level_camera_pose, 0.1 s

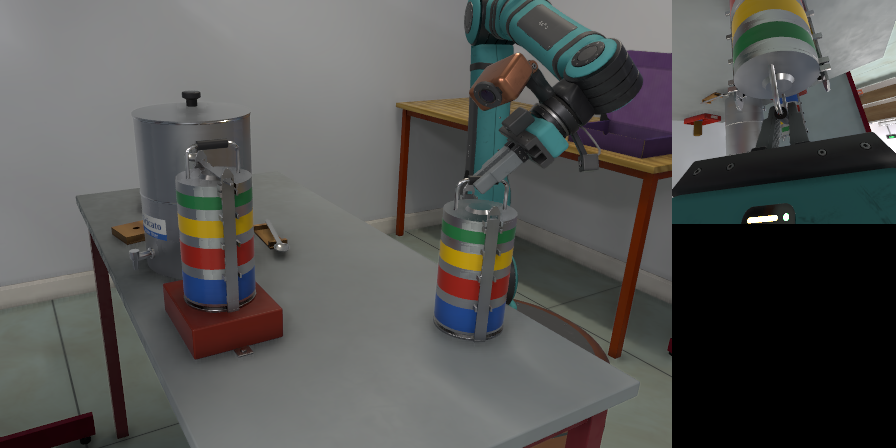R 221 243 855, -72 69 -5, 8 0 -100, 13. Camera 481, 1 34 94, 100 -2 0
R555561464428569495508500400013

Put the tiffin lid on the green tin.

R555561464428569495508500400040
